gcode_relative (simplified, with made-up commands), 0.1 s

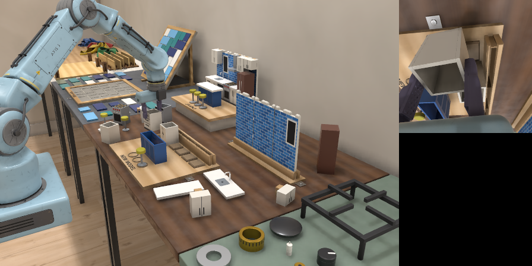R 586 263 104, 0 0 -100, 99 13 0, 49. Base. Camera 88 -997 568, 44 82 -38, 88 -48 -2

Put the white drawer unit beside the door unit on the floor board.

G91 G1 X8.8 Y-10.6 Z-0.9 A0.1 B0.2 C-1.6 S43.3
